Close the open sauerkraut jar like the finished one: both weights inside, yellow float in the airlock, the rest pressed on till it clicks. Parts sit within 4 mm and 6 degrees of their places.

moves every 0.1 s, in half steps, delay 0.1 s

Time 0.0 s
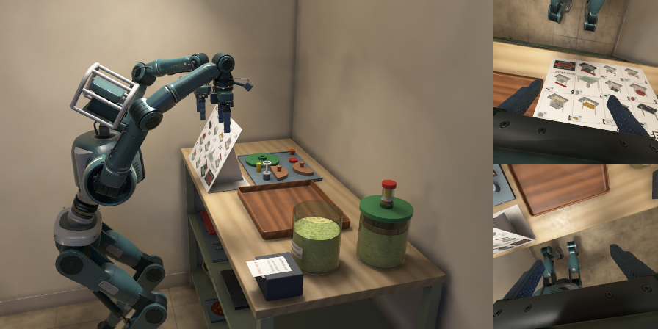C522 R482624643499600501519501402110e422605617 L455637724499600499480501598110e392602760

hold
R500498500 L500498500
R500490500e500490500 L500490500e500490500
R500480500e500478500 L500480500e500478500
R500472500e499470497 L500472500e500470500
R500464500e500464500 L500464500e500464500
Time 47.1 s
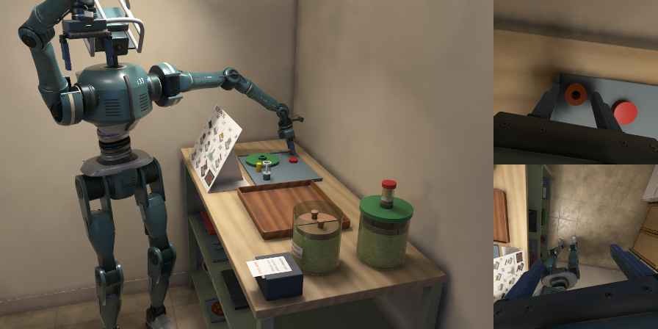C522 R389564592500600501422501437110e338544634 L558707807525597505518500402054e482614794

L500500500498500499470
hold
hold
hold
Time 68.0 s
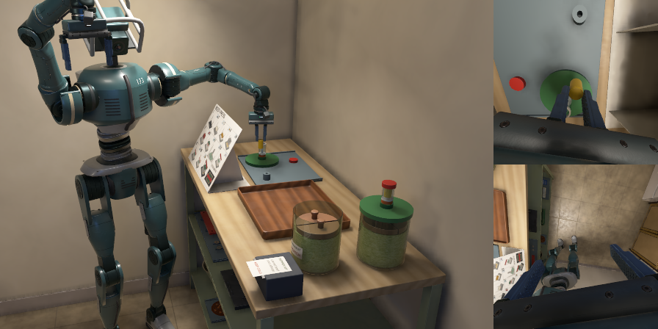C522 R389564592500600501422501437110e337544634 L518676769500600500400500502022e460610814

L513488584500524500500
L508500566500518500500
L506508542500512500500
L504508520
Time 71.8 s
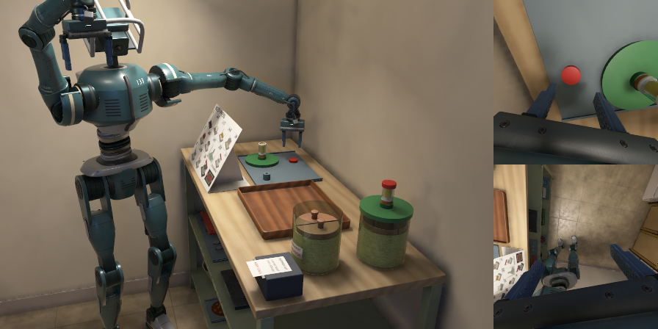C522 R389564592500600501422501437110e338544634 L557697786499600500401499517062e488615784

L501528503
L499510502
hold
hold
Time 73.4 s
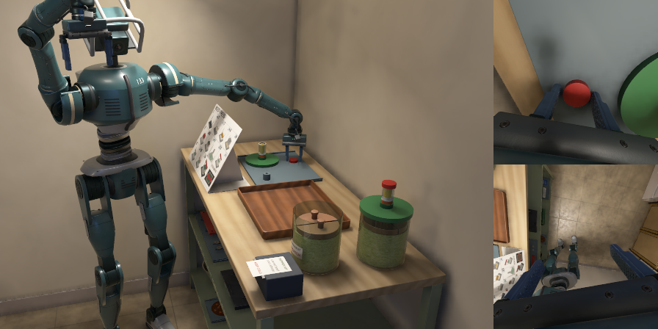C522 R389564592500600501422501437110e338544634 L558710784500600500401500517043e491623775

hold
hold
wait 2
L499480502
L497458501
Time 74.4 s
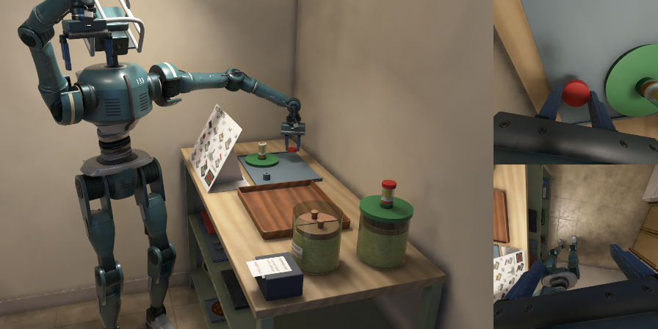C522 R389564592500600501422501437110e338544634 L554692784500600500401500517042e484612792

L427444506
L414462506
L407476508e422506567
L410486507e428506555
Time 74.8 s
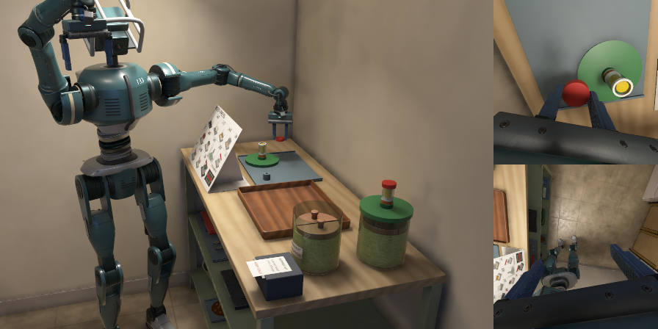C522 R389564592500600501422501437110e338544634 L536682785501600500401501517042e467612809

L431500505e444502537
L453510504
L477510501
hold
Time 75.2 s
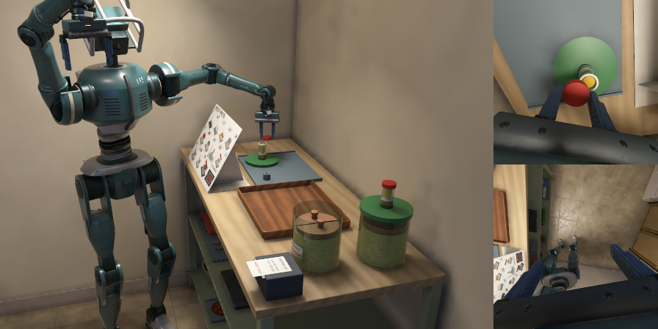C522 R389564592500600501422501437110e337544634 L525683786501600500401501517042e458612815

hold
hold
L492500498493500502500
L485502495487500502500
L480506496480500504500
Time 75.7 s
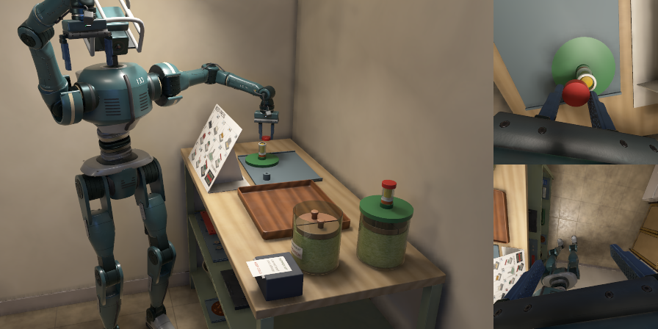C522 R389564592500600501422501437110e337544634 L524683786499600497401500517042e456613816

L480508498473500504500
L488508498475500505500
L494508500482500503500
L498512499491500501500
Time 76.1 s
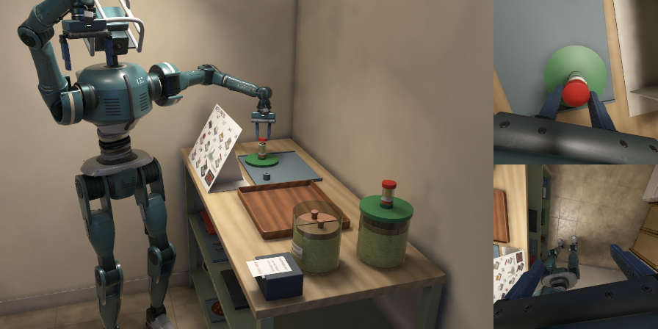C522 R389564592500600501422501437110e337544634 L521685785497598479401500517042e453615817

L498514499496500501500
L499510496
L499504491502500501500
L499504491513500498500e503498499
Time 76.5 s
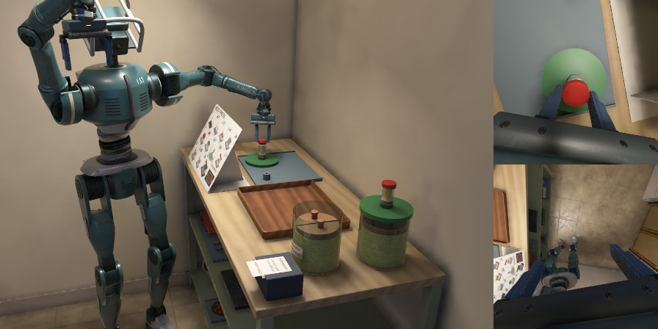C522 R389564592500600501422501437110e337544634 L520687784496597476401500517042e453615817

L499504496525500495500
L499506496531500495500
L499506496529500495500
L501504498518500497500
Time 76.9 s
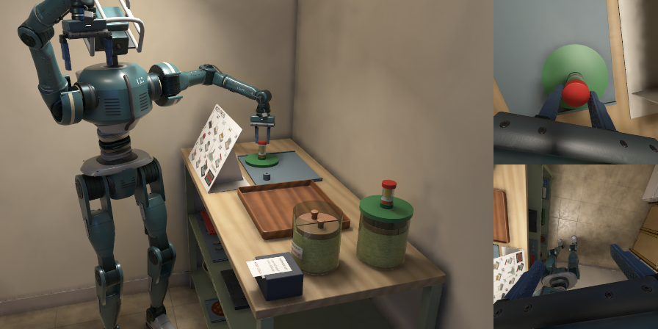C522 R389564592500600501422501437110e337544634 L520688783499600495401500517042e456613816

hold
hold
hold
hold
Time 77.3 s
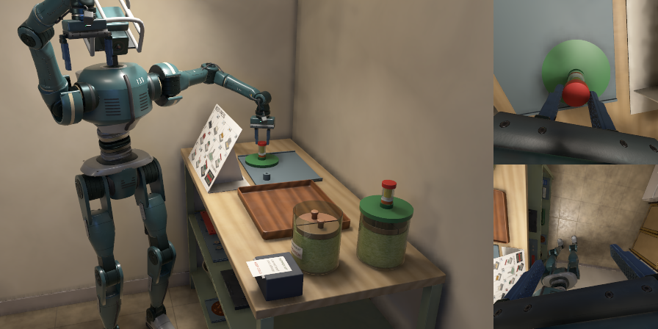C522 R389564592500600501422501437110e337544634 L520689783500600500401500517042e457612816

hold
L500502500
L500506500
L500512500
L500514500
L499520502
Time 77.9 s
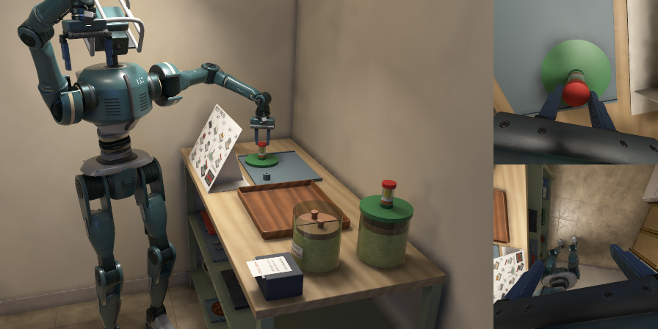C522 R389564592500600501422501437110e337544634 L520689783500600500401500517042e457612815

L499526502
L499534502
L500536500
L499538502
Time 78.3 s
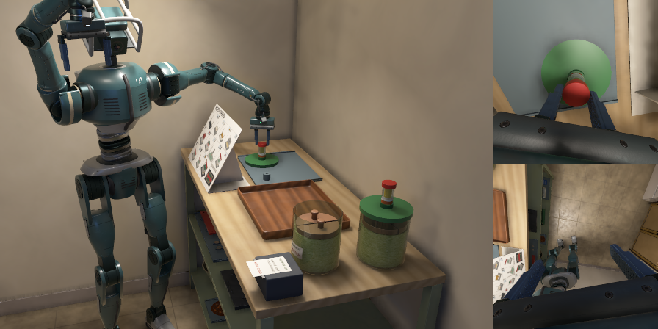C522 R388564592501600501422501437110e337544634 L520690783501600500401501517042e458612815

hold
L499532502
hold
hold
L506516487501498503500
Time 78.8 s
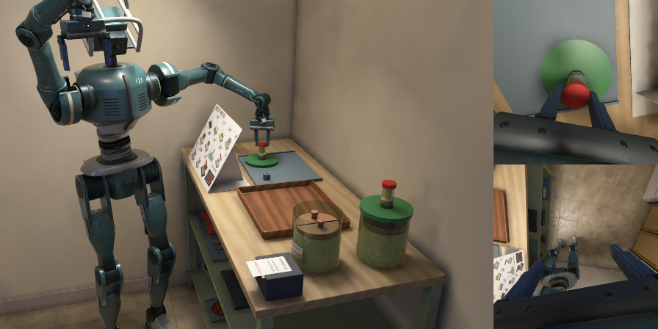C522 R388564592501600501422501437110e337544634 L520691783501600500401501517042e458612815

L514502471501496503500e518506489
L527482443500494500500e531508481
L532460426500492500500
L533448416500492500500
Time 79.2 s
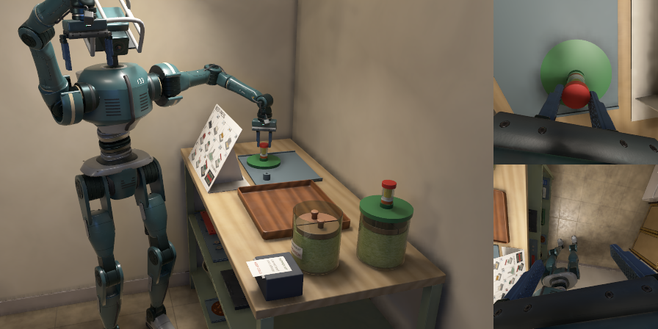C522 R390564592500600501422501437110e338544634 L524688775500600500401500513042e464613811

L531450415500492500500
L532454414500492500500
L530454413498490499500
L524454411498490499500
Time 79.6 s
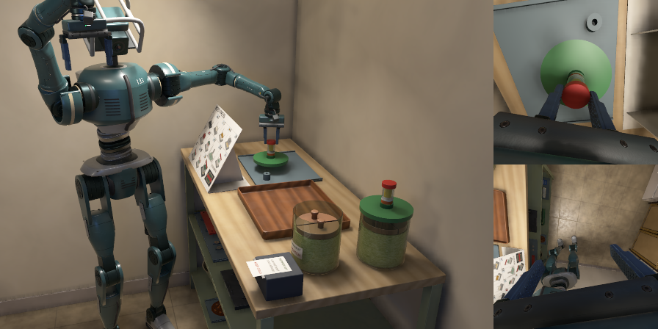C522 R389564592500600501422501437110e338544634 L531678756499600501400499507042e476611801

L519454409500492500500
L514454410500492500500
L508454410500492500500
L501454410500490500500
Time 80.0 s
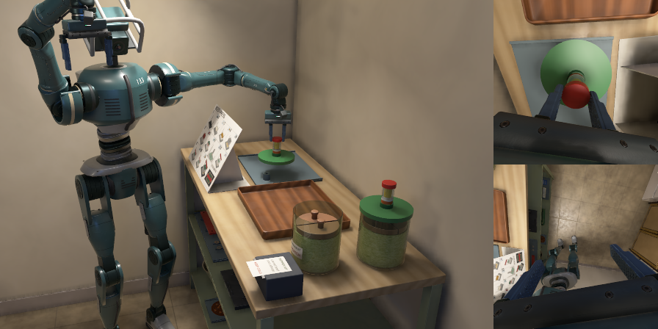C522 R389564592500600501422501437110e338544634 L535668736499600500400499500042e486609789

L495454410500490500500
L489454410500492500500
L484454411500492500500e523478440
L481454410498492499500
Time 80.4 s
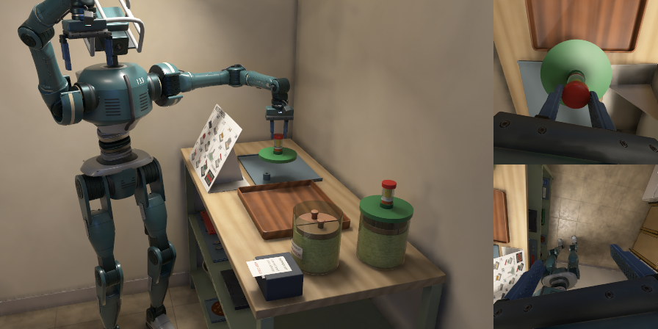C522 R389564592500600501422501437110e338544634 L534658716499600500400499493042e492606775

L476454412498492499500
L471456413500492500500
L467456414500490500500
L464458415500490500500
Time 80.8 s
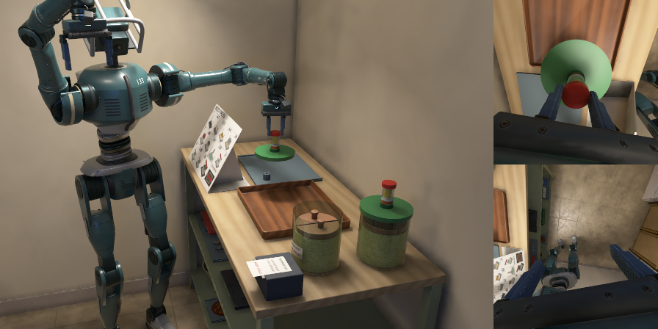C522 R389564592500600501422501437110e338544634 L528648697499600500401499486042e496602761

L467460420500492500500
L472468436498494499500
L480476456498496499500
L490488478500498500500
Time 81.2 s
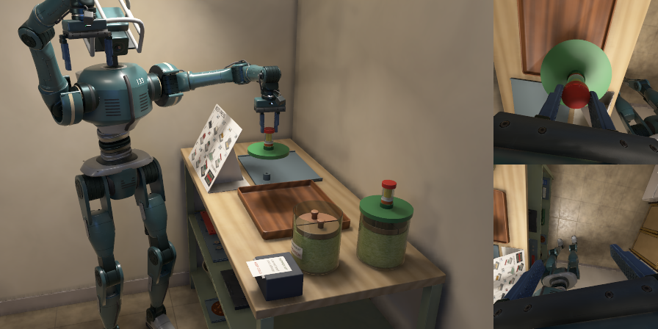C522 R389564592500600501422501437110e338544634 L522640681499600500402499480042e497598749

hold
hold
hold
hold
B502499500
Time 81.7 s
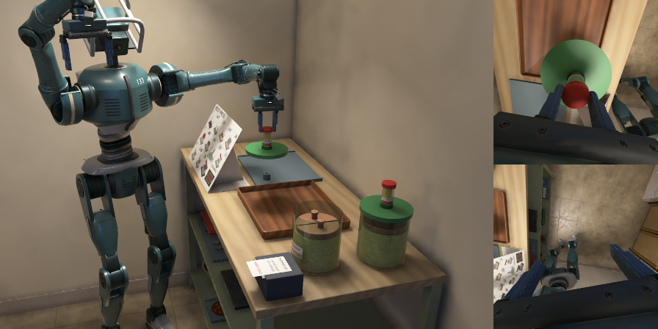C522 R389564592500600501422501437110e338544634 L521639679499600500402499480042e497598748

B508496500
B517493500
B526489500
B534485500
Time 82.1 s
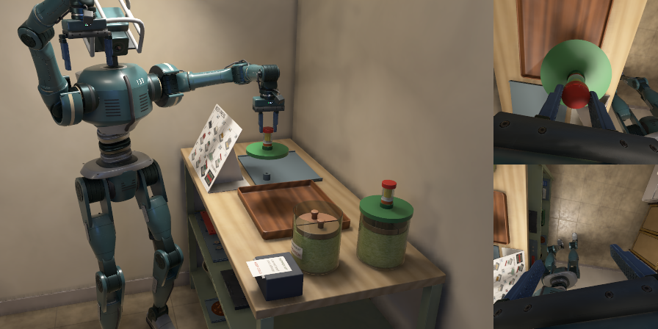C522 R390564588500600500422501437110e340544627 L523639675499600500402499480042e499598741

B542482500
B549479500
B554477500
B557475500
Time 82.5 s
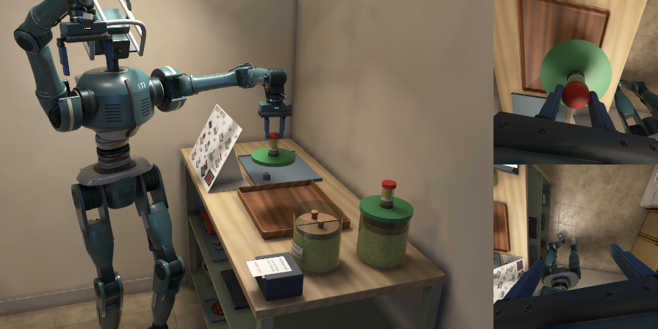C522 R396564567500600501422501437110e346544605 L528639654499600500402499480042e505598719

B559474500
B561474500
B561474500
B559474500
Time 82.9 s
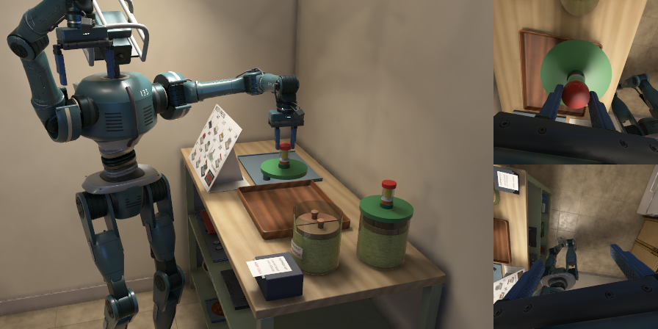C522 R404564539500600501422501437110e354544577 L536639626499600500402499480042e513598691

B556475500
B552477500
B546480500
B539483500
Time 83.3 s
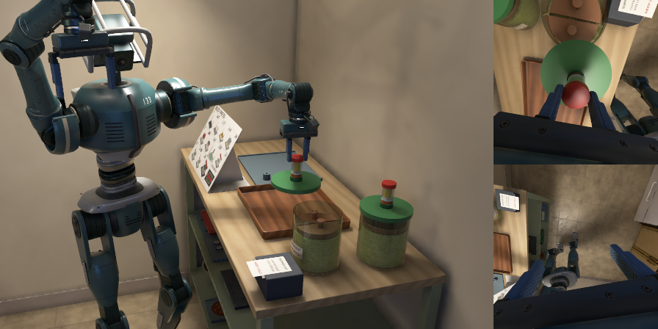C522 R411564513500600501422501437110e361544552 L543639600499600500402499480042e520598667

B532487500
B523490500
B514494500
B506497500
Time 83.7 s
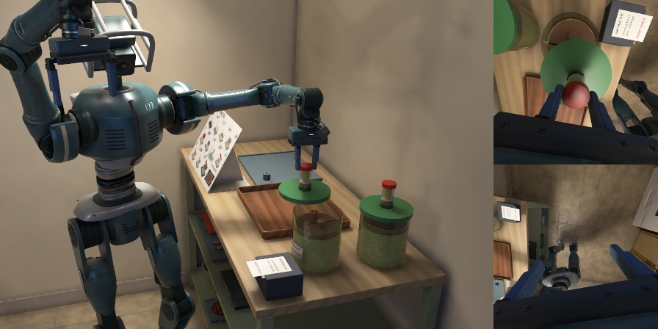C522 R416564499500600501422501437110e364544541 L547639586499600500402499480042e523598655

hold
hold
hold
hold
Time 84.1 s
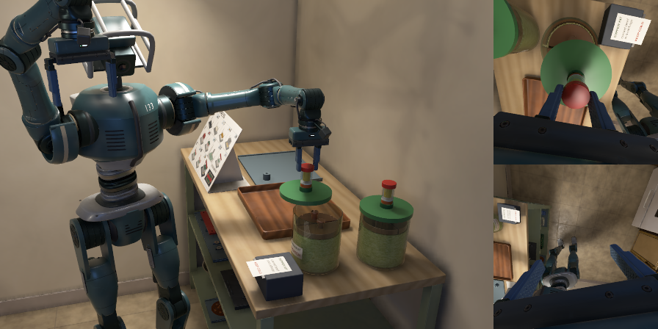C522 R415564499500600501422501437110e364544541 L547639586499600500402499480042e523598655

hold
hold
hold
L497492489
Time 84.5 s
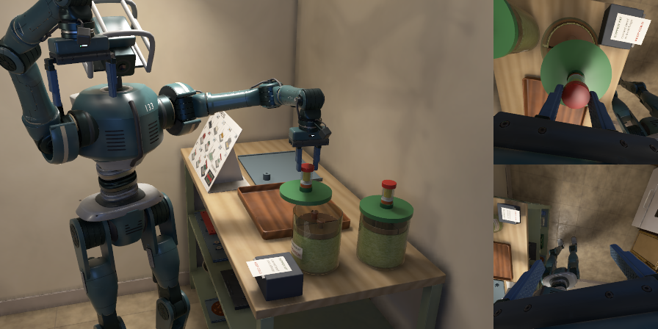C522 R415564499500600501422501437110e364544541 L547639586499600500402499480042e523598655

L496488473
L491496451
L489512436499500497500
L490524444
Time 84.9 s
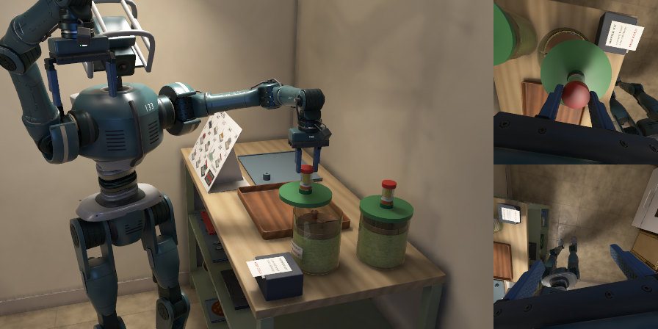C522 R415564499500600501422501437110e364544541 L546639576500600500402500480042e523597646

L495526465
L498516487
L499504497
hold
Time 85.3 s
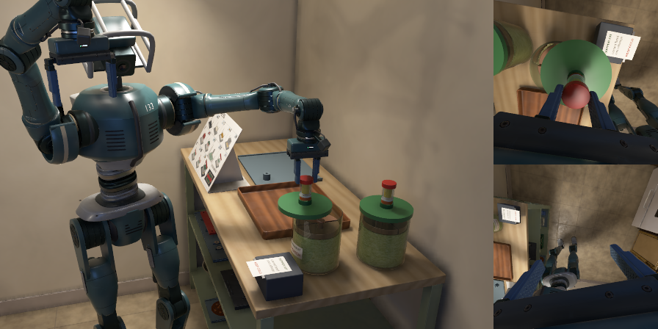C522 R416564499500600501422501437110e364544541 L545643572500600500402500480042e522598642

hold
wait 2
L499498502
hold
hold
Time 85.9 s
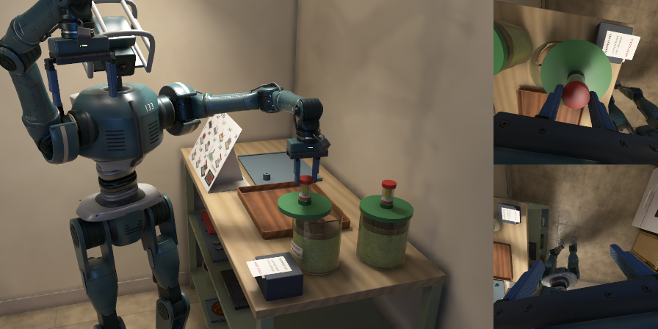C522 R415564499500600501422501437110e364544540 L545643572500600500402500480042e522598642

hold
L517500507
L534504513
L545514517
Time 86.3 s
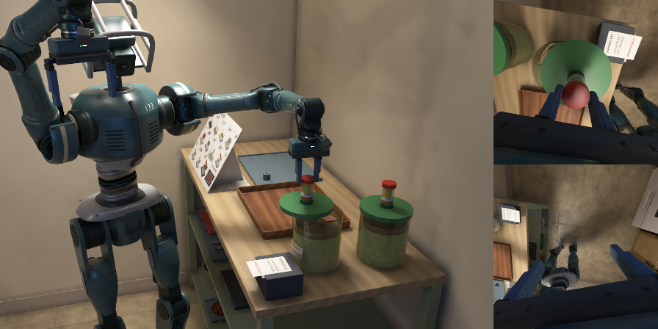C522 R415564499500600501422501437110e364544540 L549643573500600500402500480042e522599643

L550520516
L534524511
L513524504
L502520501
